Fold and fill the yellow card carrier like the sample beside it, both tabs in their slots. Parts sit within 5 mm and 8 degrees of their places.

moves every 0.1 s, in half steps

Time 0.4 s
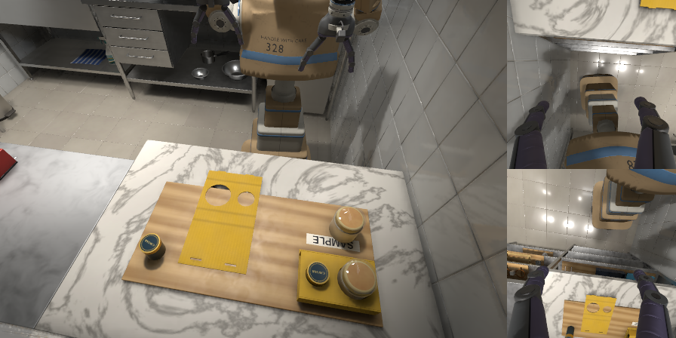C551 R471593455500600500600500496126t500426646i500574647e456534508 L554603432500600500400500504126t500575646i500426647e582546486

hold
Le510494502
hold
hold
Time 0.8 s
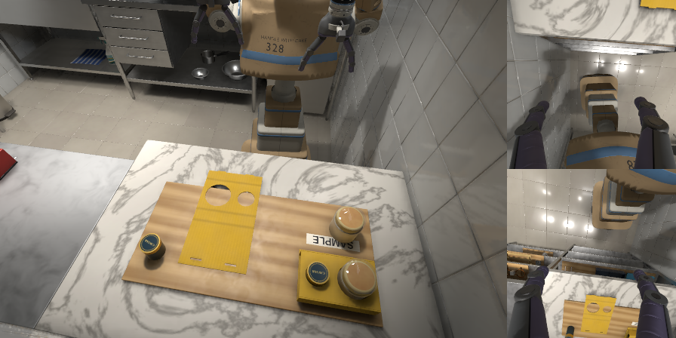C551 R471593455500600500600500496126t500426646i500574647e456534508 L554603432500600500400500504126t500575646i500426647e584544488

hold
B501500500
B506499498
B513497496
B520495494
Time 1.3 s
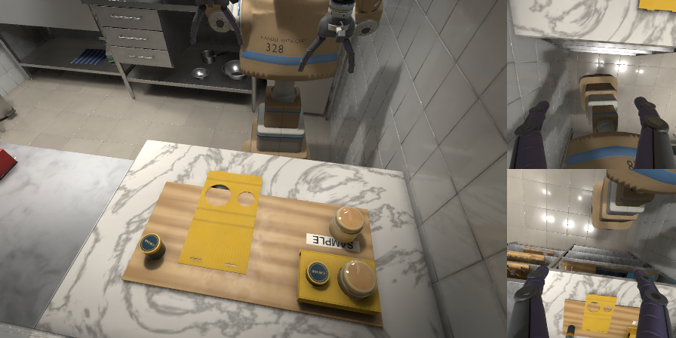C551 R471593453500600500600500495126t500426646i500574647e455534506 L553602430500600500400500505126t500575646i500426647e583544484

B526494492
B532493491
B536492489
B540491488
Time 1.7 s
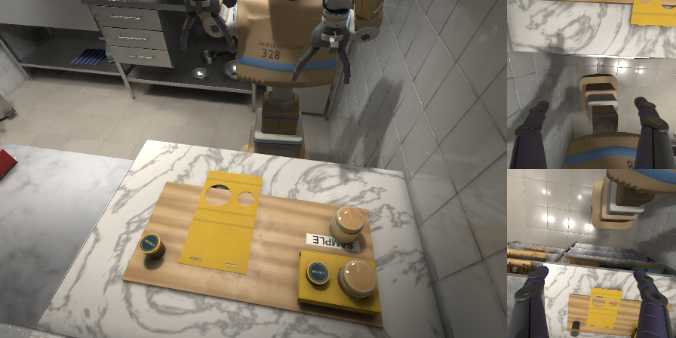C551 R465593441500600500600500493126t500426646i500574647e451534495 L547603416500600500400500507126t500575646i500426647e578544470

B543490487
B545489487
B545490487
B543490487
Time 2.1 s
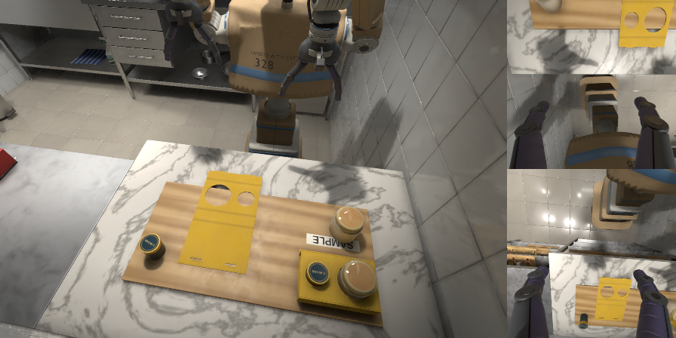C551 R455593425500600500599500489126t500426646i500574647e444534479 L536603396500600500401500511126t500575646i500426647e570544450

B541491488
B538492489
B534492490
B528493491
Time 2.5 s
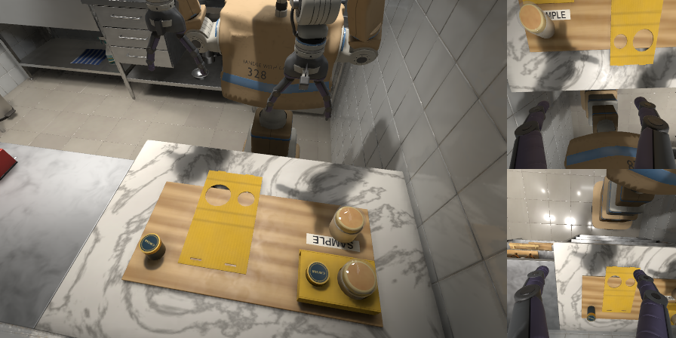C551 R447593411500600500599500485126t500426646i500574647e437534467 L527603380500600500401500515126t500575646i500426647e563544433

B523495493
B516497495
B509498497
hold
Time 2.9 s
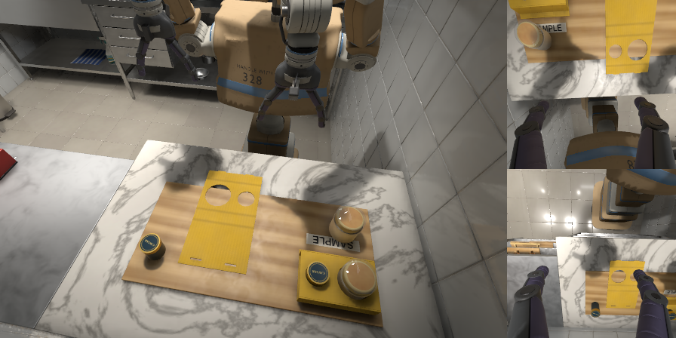C551 R443593406500600500599500484126t500426646i500574647e434534461 L523603373500600500401500516126t500575646i500426647e560543425

hold
hold
hold
hold
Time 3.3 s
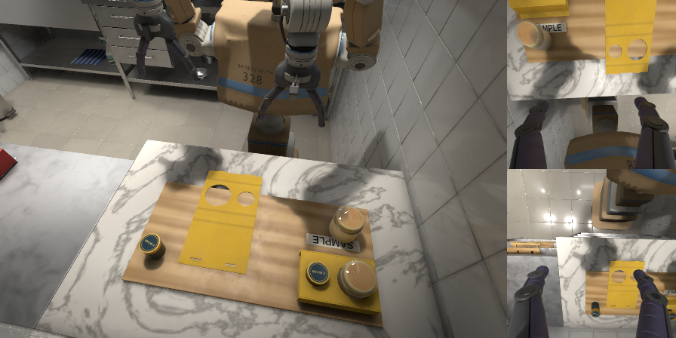C551 R443593406500600500599500484126t500426646i500574647e434534461 L523602373500600500401500516126t500575646i500426647e559544424

hold
hold
hold
R509508495499490501500t500510500i500490500 L503506503500496503500t500489500i500511500
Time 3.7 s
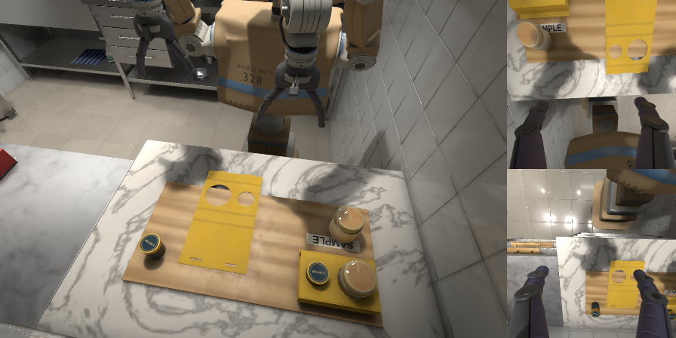C551 R443593406500600500599500484126t500426646i500574647e434534461 L523603373500600500401500516126t500575646i500426647e559544425

R515524484500476503500t500512500i500488500 L504518502503490506500t500488500i500512500
R526544470498458504500t500511499i500489499e490512471 L506534503505480511500t500489500i500511500
R537560457497440506500t500502501i500498501 L506546503507472516500t500493500i500510500
R544566451496432507500t500508502i500485502 L506550503508468517500t500494500i500511500
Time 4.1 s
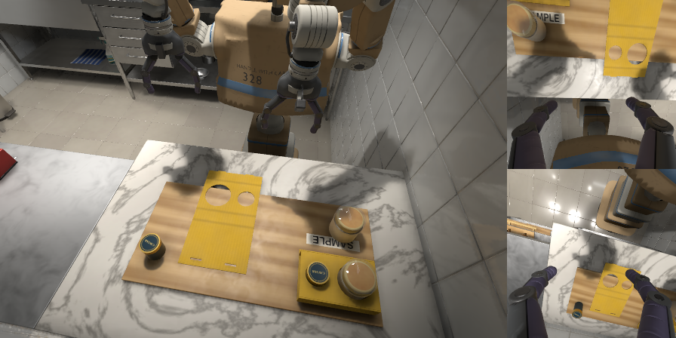C551 R448603399497600499599503514107t500438646i500561647e433536455 L523610373492600503400492502103t500560647i500440647e569545417

R546568446496428507500t500499500i500498500e502528435 L503550500509466516500t500495500i500511500
R546568446494426508500t500500499e509532431 L499550499511464515500t500494500i500511500
R547568445494422508500t500500499i500499499e516534433 L493550496514462515500t500493500i500511500
R547564448495424510500t500513501i500480500e525534439 L489546491515464513500t500492500i500504500
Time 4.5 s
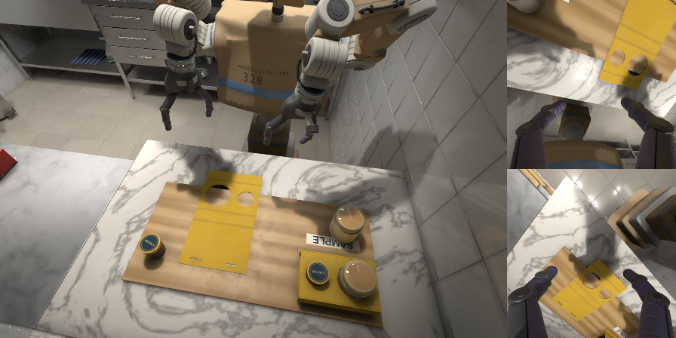C551 R458618387493600494577510563101t500440647i500557647e435543442 L522621373480598508405483475081t500552647i500454647e581552405

R547562448495424510500t500505500i500494500e534532446 L486544485515464510500t500492500i500504500
R549558446494422511500t500497499i500508499e541528456 L481540480517464509500t500492500i500504500
R548554449494422511500e545526463 L477532475518464511500t500502500
R545552452494422511500 L477526470520466509500t500494499i500517497
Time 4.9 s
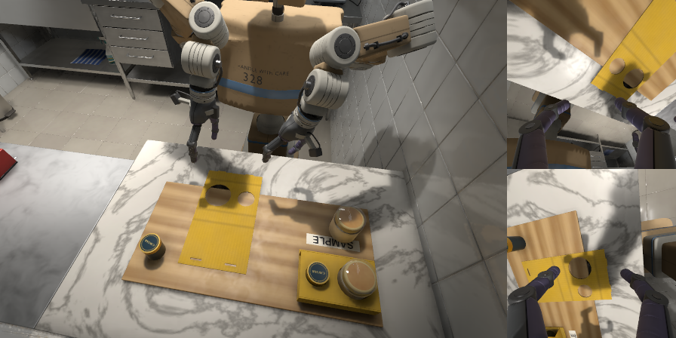C551 R468631375490599486529516594097t500442646i500556647e444548432 L518630368470594514417481448069t500545647i500459647e582562397

R544550453493418512500 L477524461520466509500t500498500i500501500
R541542456492418515500e534532469 L480522458521468511500t500496499
R537538460491420517500e525538465 L484520457521468513500t500499500
R535536467492418518500e517538468 L490520457522468515500
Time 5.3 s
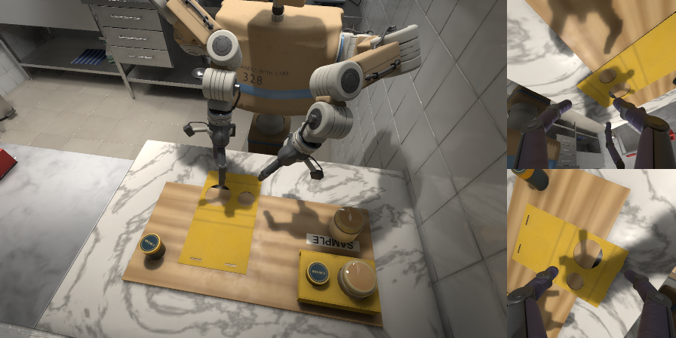C551 R477642365491597476468519593102t500441646i500559647e451555425 L513636358458589520434486426063t500541646i500461647e577571392

R531530471494418520500e512534472 L499522460522470518500
R525526477494416522500e511528479 L504526461523472522500
R519522482494420522500e503524483 L510526464525474523500
R513520491495422524500e500520486 L512526469525476523500
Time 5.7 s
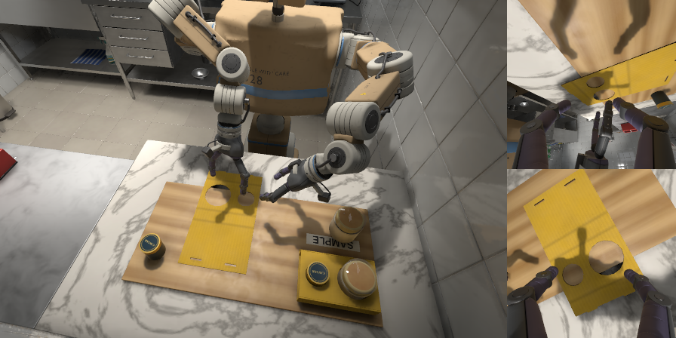C551 R482648359492595469422514561102t500441646i500559647e453561421 L513641350444579525451492413064t500541646i500460647e579583387

R509516495495428524500e496518487 L512526475522478523500
R504510499498446518500 L512520483516482518500
R500506503498464513500 L507512493511490512500
L503504500
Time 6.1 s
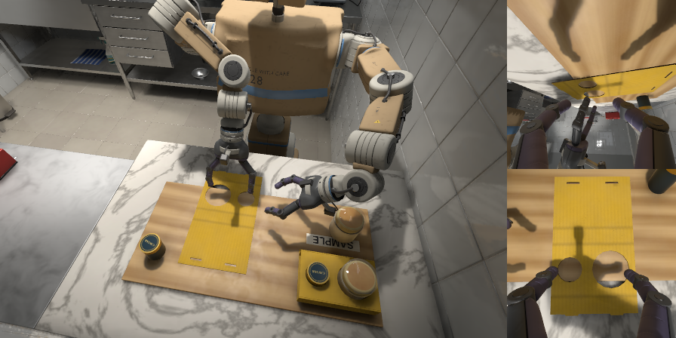C551 R484651357494593463401500517102t500441646i500559647e453562420 L515646344429565527465500406064t500541646i500460647e582592385

R497498503500496500500 L498500504501498501500
hold
R499498501500500500500
R500496503
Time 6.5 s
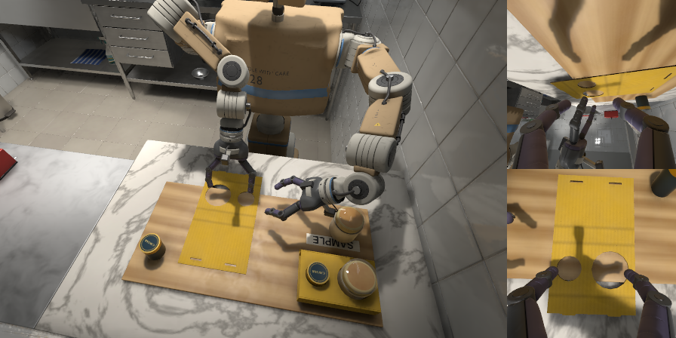C551 R484652357494593463401500515102t500441646i500559647e453562420 L515646344428564526466500406064t500541646i500460647e582593385

hold
L500496508
L498494510
L498494510
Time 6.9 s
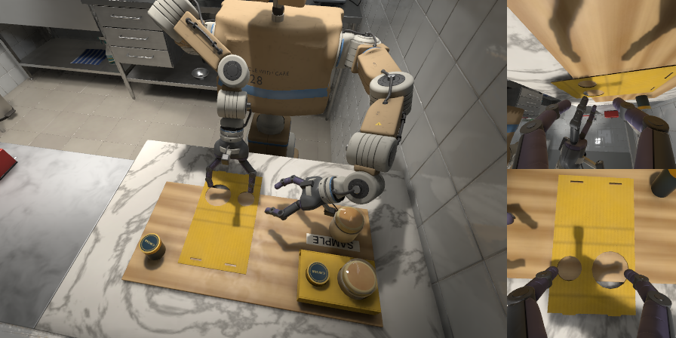C551 R484651357494593463401500515102t500441646i500559647e453562420 L515646344428564526466500406064t500541646i500460647e582593385

hold
hold
R494510503
R490522501
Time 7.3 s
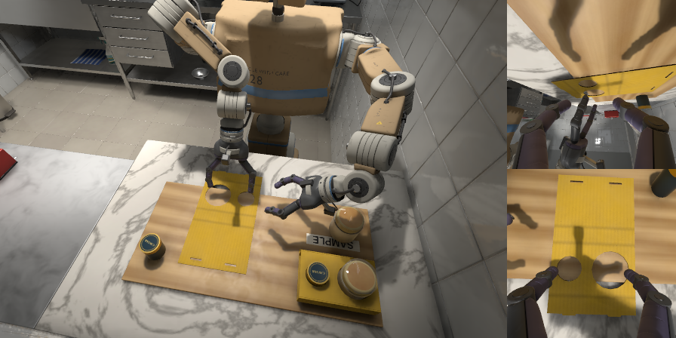C551 R484652357494593463401500515102t500441646i500559647e453563419 L515645345428564526466500406064t500541646i500460647e583592385

R492534500499500499500
R496540501e487538477
R497532503
R498518504
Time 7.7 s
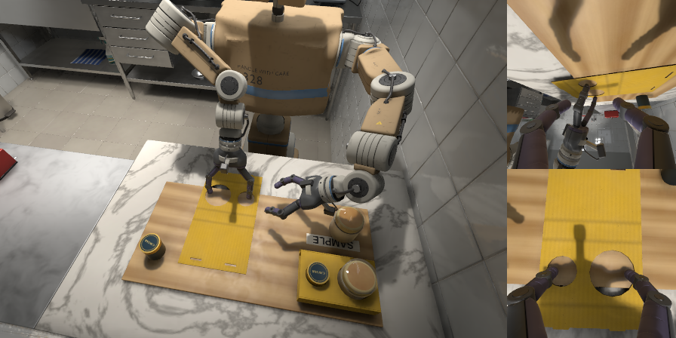C551 R483660357495593462401500515102t500441646i500559647e450568416 L515646344428564526466500406064t500541646i500460647e583592385

R501508510506500500500
R505500517513502499500
R510498526519506496500
R513498534520510495500
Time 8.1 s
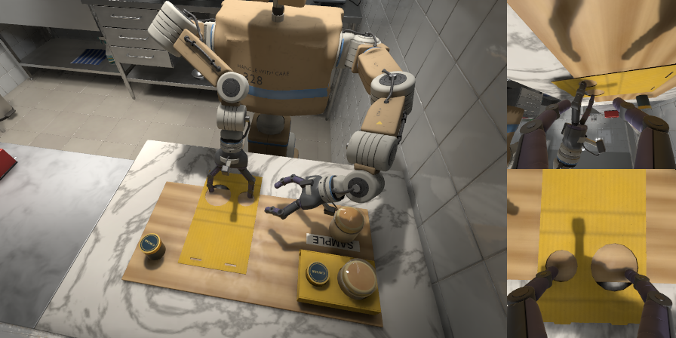C551 R484661360495595470401500517102t500441646i500560646e452569415 L515645345428564526466500406064t500541646i500460647e583592385

R516500543527510494500
R517504547534510490500
R518502554540512487500
R521502563544512489500
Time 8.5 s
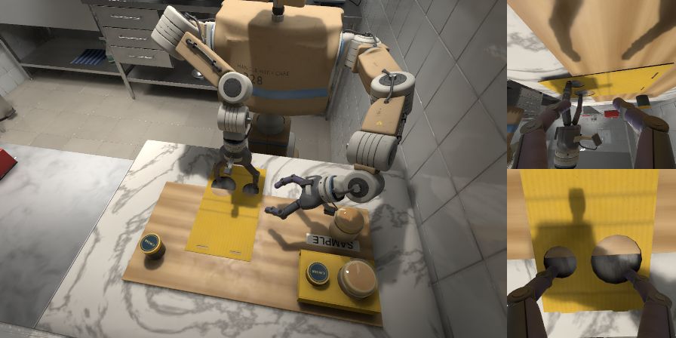C551 R488662370500600494403501525102t500441646i500559647e453571414 L515645345428564526466500406064t500541646i500460647e583592385

R526500574549516485500
R527502582552520482500
R522502570546520482500
R516502559537518484500
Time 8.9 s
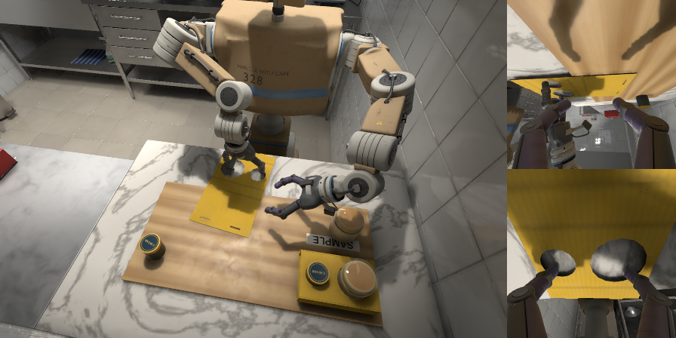C551 R494663386513595528407502538102t500441646i500559647e452577412 L515645345428564526466500406064t500541646i500460647e583592385

R511502541527514488500
R505500526516508493500
R502496514507502496500
hold
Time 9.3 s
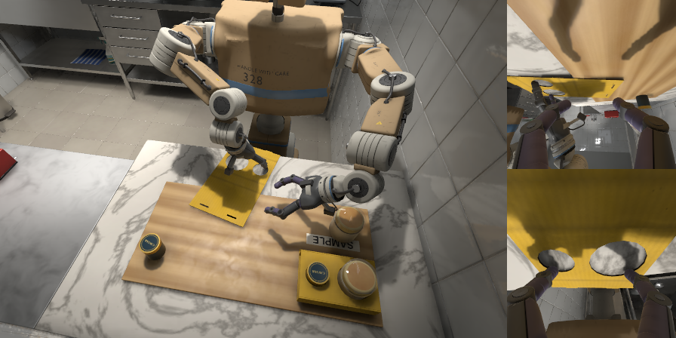C551 R496663392521589540410502544102t500441646i500559647e449581410 L515645345428564526466500406064t500541646i500460647e583592385

R498496504500500500500
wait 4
R498496504
R497496506
hold
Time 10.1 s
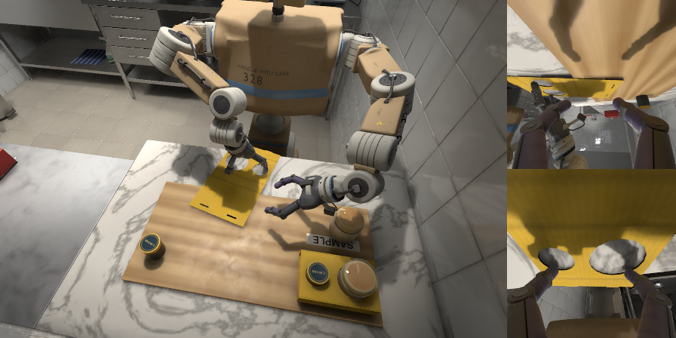C551 R496663393521589540410502544102t500441646i500559647e449580410 L515645345428564526466500406064t500541646i500460647e583592385

hold
hold
R496492496t500512500i500489500 L494498508t500489500i500511500
R493482490t500514500i500488500 L488502511497502500500t500488500i500512500
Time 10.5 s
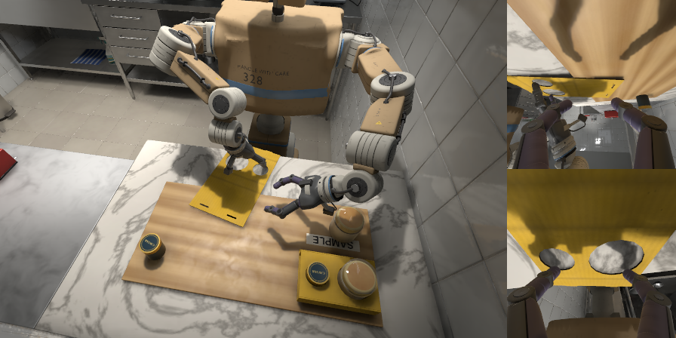C551 R496662392521589540410502544090t500447646i500554647e449580411 L514646345428564526466500406053t500535646i500465647e583593385

R495466491i500488500 L481506512497500500500t500488500i500512500
R496454498497500497500i500488500 L474510513t500496499i500507498
R488458508482502481500t500502500i500488500 L470512512500498500500t500487497i500518495
R478464518466506463500t500503500i500488500 L466514510t500496499i500507498
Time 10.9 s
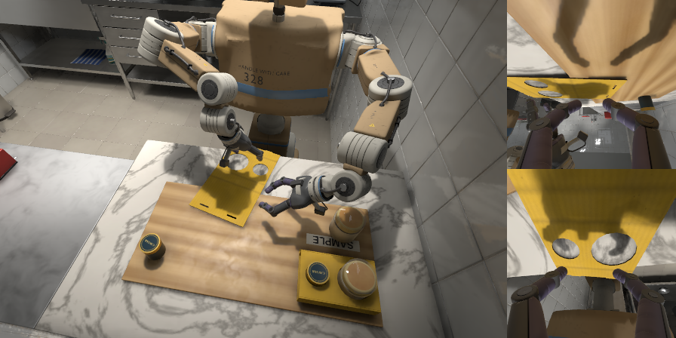C551 R494654391530590532411514544068t500455646i500539647e442576412 L509648346428564526466499406025t500522645i500481644e581594385

R460472524454506450500t500507500i500495500 L463512507500504500500t500501501i500498502
R448476529447506440500t500509500i500495500 L469514505500508500500i500493503
R442484538445508439500t500502500i500496500 L479512504500508500500
R442492543445508442500t500509499i500482497 L490506504500506500500
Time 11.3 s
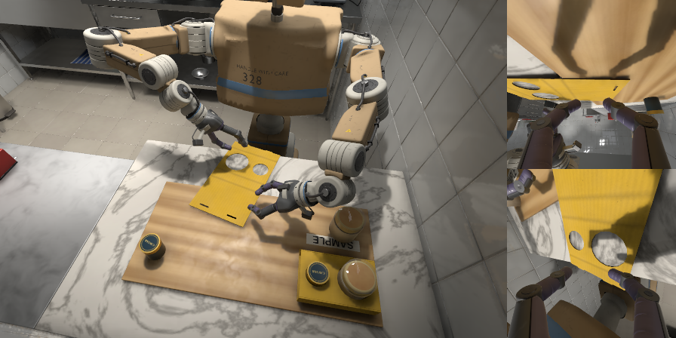C551 R484649396566575495430564533054t500462646i500532647e397587430 L502652346430565530461500408033t500526646i500476647e571597386

R445498546444508443500t500505500i500499500 L498500504i500499500
R446506551444510443500t500502500i500501500
R453514555444514446500t500501500i500507501
R461522561442520447500
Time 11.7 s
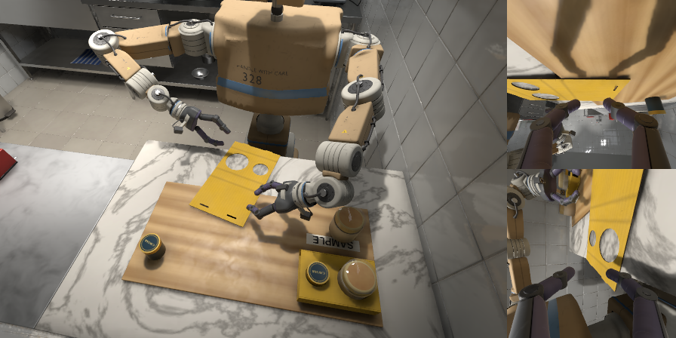C551 R474650405586540467460592507047t500466646i500530646e376607468 L502652346430565530460500408034t500526646i500475647e569598386

R478528564445524453500t500501500
R489536565448528459500 L504498504
R501534554461526470500
R509528541476518484500
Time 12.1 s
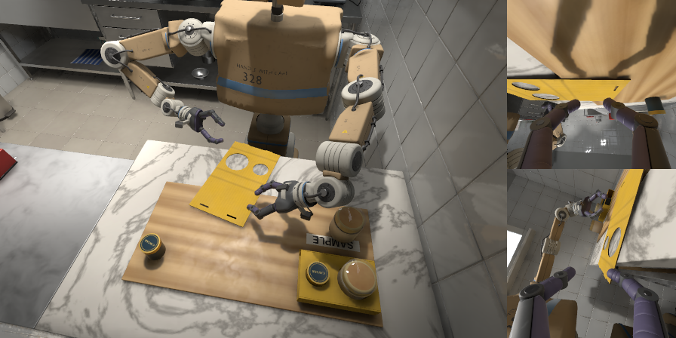C551 R471655417583499444486596477048t500467646i500532646e377618479 L502652346430564530461500408034t500526646i500475647e569598386

R512514524489510491500
hold
R504500504
hold
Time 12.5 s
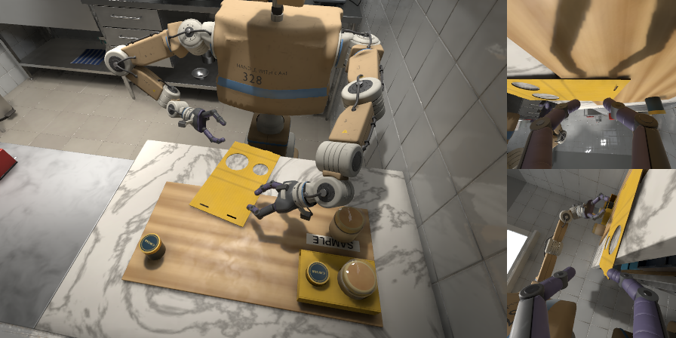C551 R472657420580493440489596473048t500467646i500532646e378623477 L502652346430564530461500408034t500526646i500475647e569598386

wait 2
R504498502 L504498504
R506498500 L507498504
R506496500
L506498503
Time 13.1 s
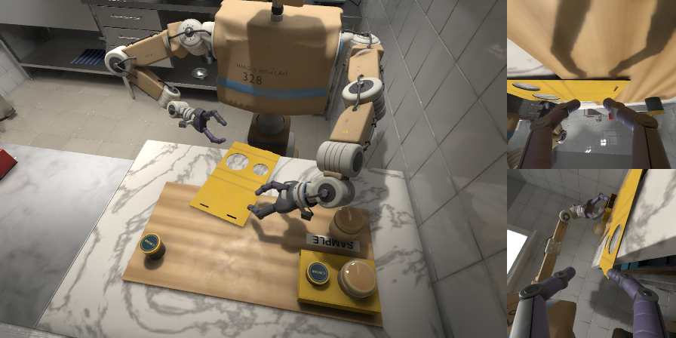C551 R473657420580493441489596473048t500467646i500532646e378623477 L503652346430564530461500408034t500526646i500475647e569598386

hold
hold
R503506503504502499500t500505500i500495500 Lt500503500i500497500
R504514502511502495500 L503496506
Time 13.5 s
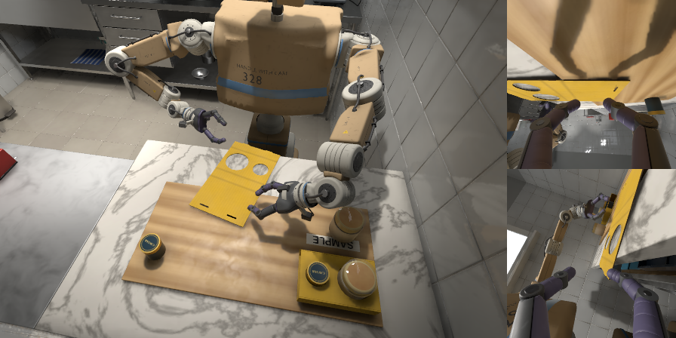C551 R473658420580493440489596474046t500469646i500531646e378624477 L503652346430565530461500408035t500527646i500475647e569599386

R507522499520504492500t500505500i500495500 L501496507
R510526499526506490500t500505500i500495500e508520482 L500498506
R519528496527506488500t500505500i500495500 L500498506500498500500
R527524491523506489500t500505500i500495500 L500498508
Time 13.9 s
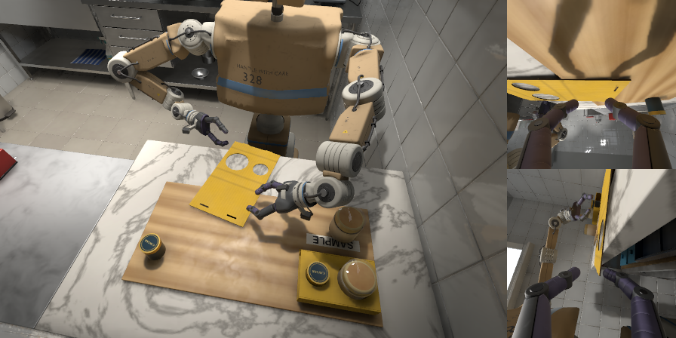C551 R474663419578497437495599489034t500475646i500525646e380628474 L502652346430565530461500408040t500529646i500472647e569598386

R534518487516504493500t500505500i500495500 L501498507499498501500
R539508486509502497500t500505500i500495500 L501498507
R531500490t500504500i500495500 L501498507500498500500
R521498494t500504500i500495500 L498498507
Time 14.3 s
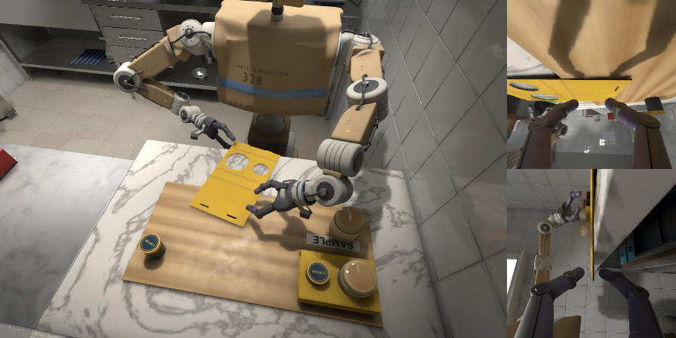C551 R481667416576500435500600499021t500482646i500519646e384635469 L502652347429564528462499407040t500529646i500472647e571598386

R510498499t500504500i500495500
R504498502t500504500i500495500 L500498508500498500500
Rt500504500i500495500
Rt500504500i500495500 L501498507501498501500
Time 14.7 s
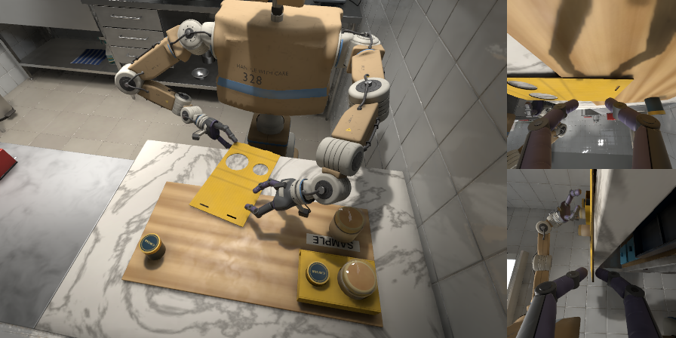C551 R483667415576500435500600499010t500487646i500513647e384636468 L501652348429565528463499407040t500529646i500472647e572598386

Rt500505500i500495500 L501498507
Rt500505500i500495500 L501498507500498500500
Rt500505500i500495500 L498498507
Rt500501500i500499500
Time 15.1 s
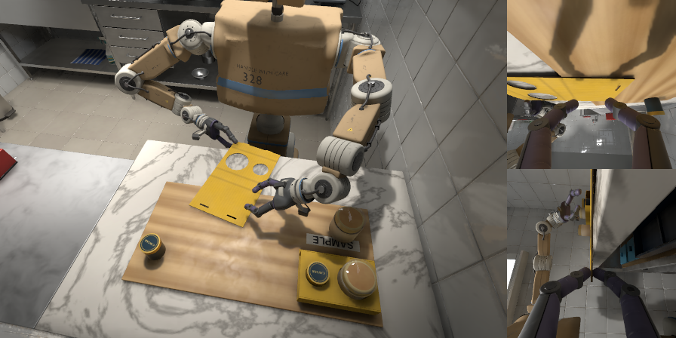C551 R483667415576500435499600499000t500492646i500509647e384636468 L500653348428564527464500407040t500529646i500472647e573598386

Rt500509495i500485492 L500498508500498500500
Rt500518490i500473483
Rt500523485i500465476 L503498506
Rt500522486i500467477 L501498504
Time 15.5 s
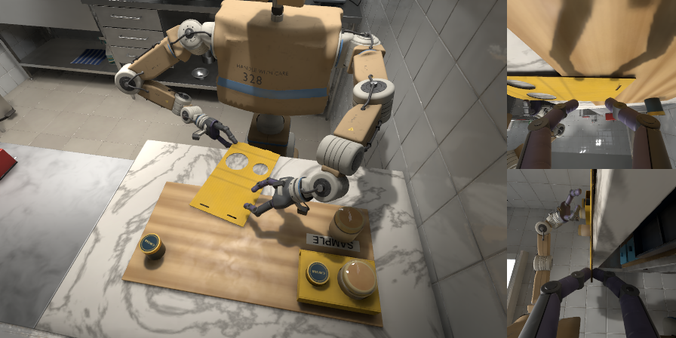C551 R483667415576500435499600499000t500493645i500507646e384636468 L500653349428564527465500406040t500529646i500472647e574598385

R500496500t500522487i500467478 L501504504
R497494500500498500500 L503510506
R493490501500494500500 L504518504
R490488501500492500500 L503524503
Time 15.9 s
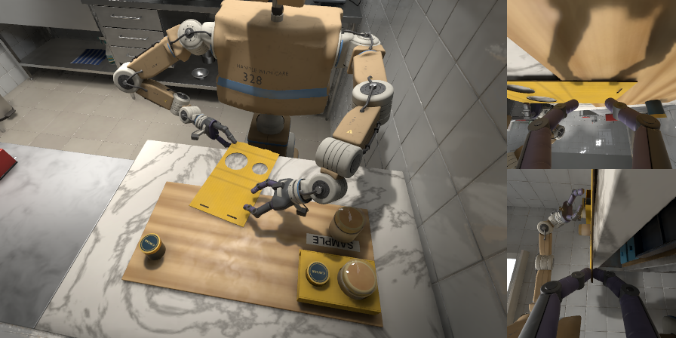C551 R481666415577500437499600499000t500494645i500507646e383634468 L500655349428564527465500406040t500529646i500472647e574600385

R492492500500494500500 L501526504
R496494501500496500500 L503524506e490518501
R499494501 L504520504e489516502
L503516503e489514502
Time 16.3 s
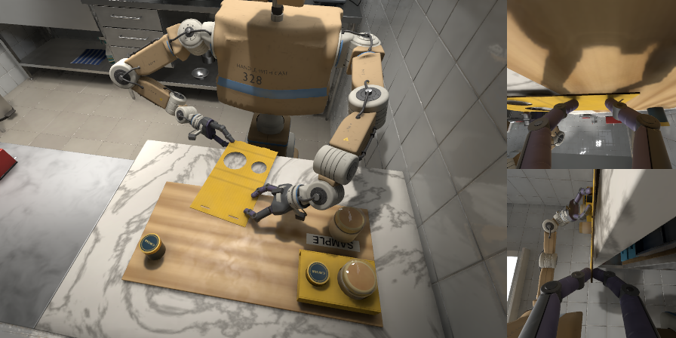C551 R480665415579500439499600500000t500494645i500507646e382631469 L500661349428564527465500406040t500529646i500472647e572603385

L503514503e491512503
L504516504e494510500
Le494510503
L503516503
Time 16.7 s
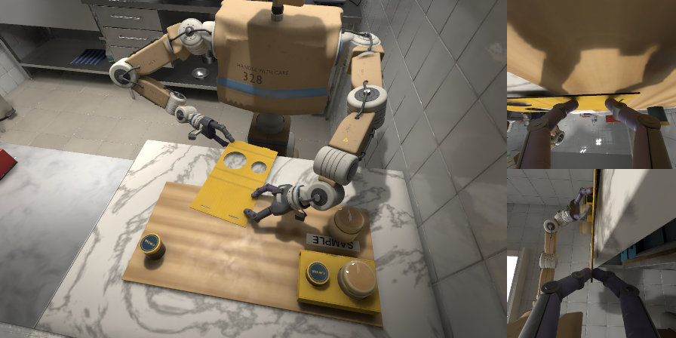C551 R480665415579500439500600500000t500494645i500507646e382631469 L500661349427563527465500406040t500529646i500472646e572604386

hold
hold
R501494501506498497500
R501488501514496495500 Lt500500501
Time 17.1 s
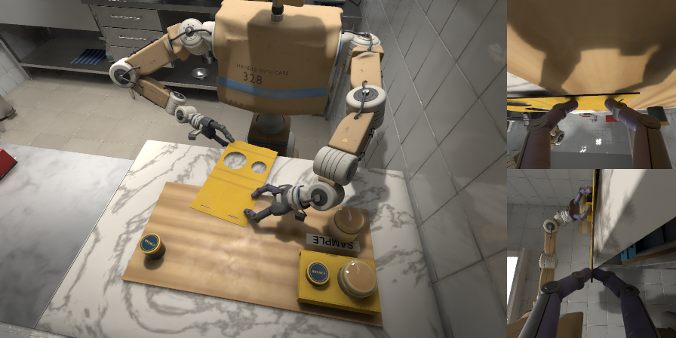C551 R480665415580501440500600501000t500494645i500507646e381630469 L499661349427563527465500406040t500528646i500472646e572604386

R501480499527494491500
R500472497540492484500
R499462496555490476500 Lt500501501
R499456493566488471500 Li500501501
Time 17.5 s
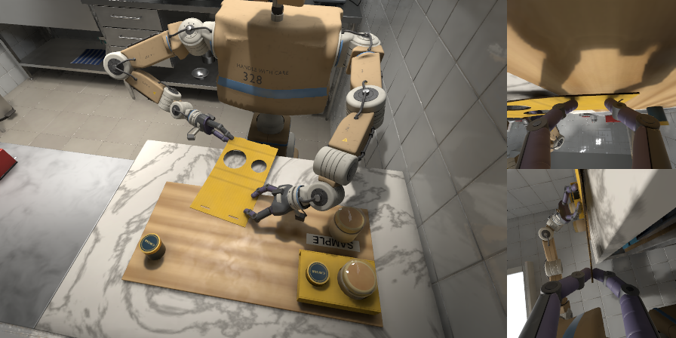C551 R480659414583508445511595530000t500494645i500507646e379623471 L499661349427563527465500406040t500528646i500471646e572604386

R498452489573488467500
R496452487572490466500
R495452483573494467500
R495452480576498470500e496468496
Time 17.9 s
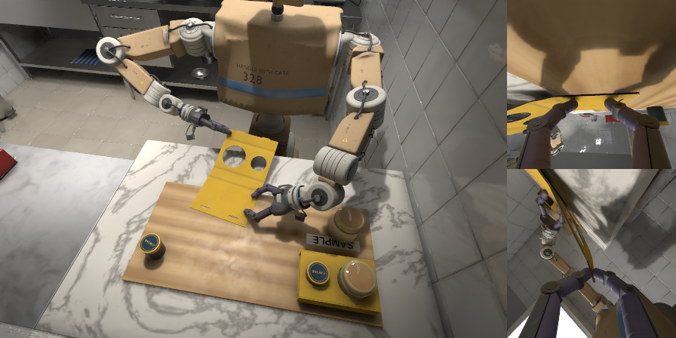C551 R479650412589512457527561574000t500494645i500507646e377614473 L500661349427563527465500406040t500528646i500471646e572604386

R494452476580500472500 Lt500502501
R494454473580500472500
R491458470579500473500
R490462469579500473500 Li500501501
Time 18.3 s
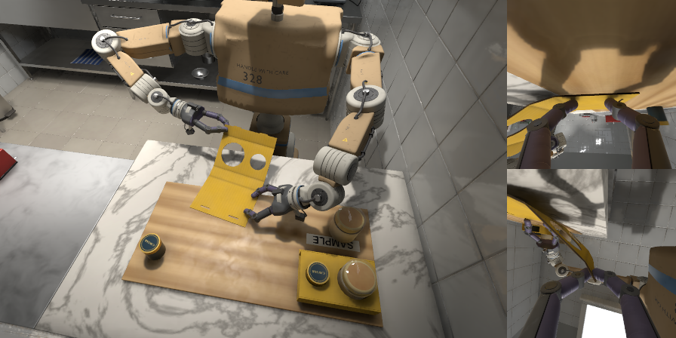C551 R477640406593516466534504594000t500494645i500508646e376609471 L500661349427563527465500406040t500528646i500472646e572604386

R490466466579500473500
R490468463582500473500 Li500502501
R490474463579500473500e507494463 Lt500502500
R490478463579500473500e507492463
